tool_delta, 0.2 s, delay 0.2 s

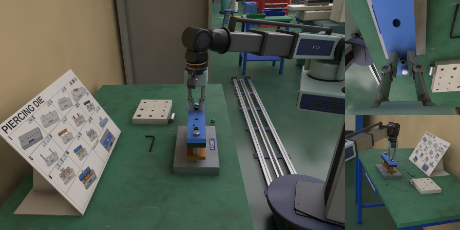R 65 410 839, 0 100 0, -98 0 18, 19. Base. Camera 556, -2 46 89, 100 4 0

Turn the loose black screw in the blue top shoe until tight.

R496493499500500378500 B500500500
